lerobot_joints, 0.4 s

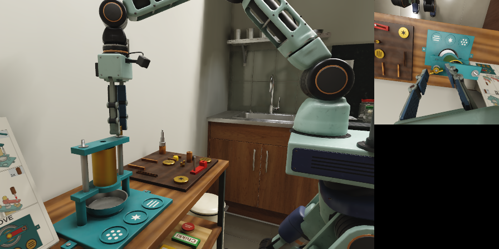R joints -12 37 25 82 -16 66 -165, 524 266 232, 0 -1 -100, -41 91 0, 49. Torso joints 344. Base. Camera 78 727 339, 45 -88 -17, -89 -46 1
{"j1.pos": -11.9, "j2.pos": 36.7, "j3.pos": 25.1, "j4.pos": 81.6, "j5.pos": -16.5, "j6.pos": 65.5, "j7.pos": -164.9, "grip.pos": 35, "t1.pos": 343.7, "forward.pos": 0.0, "left.pos": 0.0, "turn_left.pos": 0.0}

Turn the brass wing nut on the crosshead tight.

{"j1.pos": -11.8, "j2.pos": 36.7, "j3.pos": 25.2, "j4.pos": 81.6, "j5.pos": -16.4, "j6.pos": 65.5, "j7.pos": -165.3, "grip.pos": 6, "t1.pos": 343.7, "forward.pos": 0.0, "left.pos": 0.2, "turn_left.pos": 0.0}
